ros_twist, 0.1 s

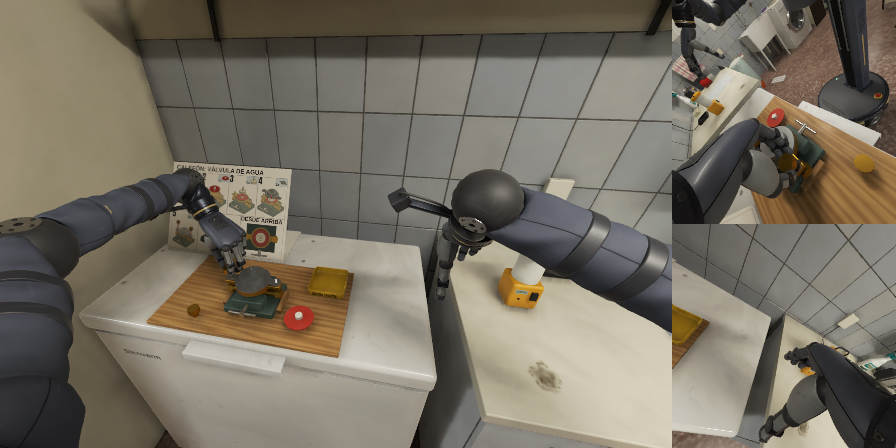R 561 4 222, 0 0 -100, 100 0 0, 96, tips 15 -12 123, 21 106 124, 4 106 125, -13 107 122, -28 104 102. L 495 491 116, -1 1 -100, 15 99 1, 20, tips 15 -28 124, 24 -63 125, 6 -64 125, -10 -40 65, -21 -39 59. Base. Camera 133 36 553, 78 35 -52, 40 -92 0

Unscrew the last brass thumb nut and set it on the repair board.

right_twist: {linear: {x: 0.000, y: 0.000, z: 0.000}, angular: {x: 0.00, y: 0.00, z: 0.00}}
right_gripper: {position: 0.096}
right_thumb: {thumb_x: 0.000, thumb_y: 0.000, thumb_z: 0.000}
right_index: {index_x: 0.000, index_y: 0.000, index_z: 0.000}
right_middle: {middle_x: 0.000, middle_y: 0.000, middle_z: 0.000}
right_ring: {ring_x: 0.000, ring_y: 0.000, ring_z: 0.000}
right_little: {little_x: 0.000, little_y: 0.000, little_z: 0.000}
left_twist: {linear: {x: 0.004, y: -0.003, z: -0.005}, angular: {x: 0.08, y: -0.03, z: 1.81}}
left_gripper: {position: 0.005}
left_thumb: {thumb_x: 0.000, thumb_y: 0.000, thumb_z: 0.000}
left_index: {index_x: 0.008, index_y: 0.020, index_z: -0.002}
left_middle: {middle_x: 0.001, middle_y: 0.015, middle_z: 0.007}
left_ring: {ring_x: 0.000, ring_y: 0.000, ring_z: -0.011}
left_little: {little_x: 0.001, little_y: -0.002, little_z: -0.014}
cmd_vel: {linear: {x: 0.000, y: 0.000}, angular: {z: 0.00}}
